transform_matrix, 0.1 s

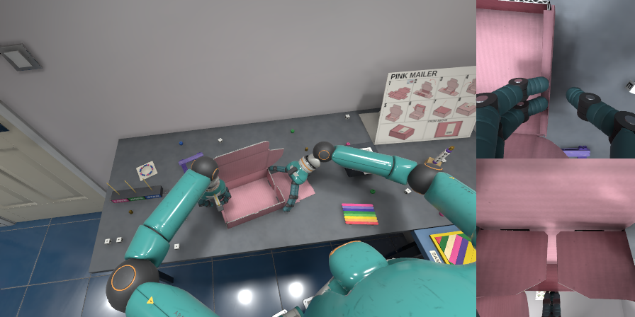R 491 12 30, 2 72 -69, -100 -2 -5, 126, tips 0 -91 135, 12 90 136, -12 90 136. L 501 240 85, 3 -1 -100, -1 100 -1, 17, tips 0 19 145, 12 -15 144, -12 -15 144. Base. Camera 147 251 848, 54 -16 -83, -36 -93 -5
right matrix: 0.052 -0.998 0.018 0.491 -0.692 -0.023 0.722 0.012 -0.720 -0.050 -0.692 0.030; gripper: 0.126; thumb: 0.000 -0.091 0.135; index: 0.012 0.090 0.136; middle: -0.012 0.090 0.136
left matrix: -0.999 -0.012 0.032 0.501 -0.013 1.000 -0.008 0.240 -0.032 -0.009 -0.999 0.085; gripper: 0.017; thumb: 0.000 0.019 0.145; index: 0.012 -0.015 0.144; middle: -0.012 -0.015 0.144
base: 0.000 0.000 0.000

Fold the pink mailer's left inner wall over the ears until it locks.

right matrix: 0.051 -0.999 0.018 0.492 -0.692 -0.023 0.721 0.012 -0.720 -0.049 -0.692 0.030; thumb: 0.000 -0.090 0.136
left matrix: -1.000 -0.014 0.027 0.501 -0.014 1.000 0.002 0.242 -0.027 0.002 -1.000 0.068; gripper: 0.024; index: 0.012 -0.022 0.148; middle: -0.012 -0.021 0.147
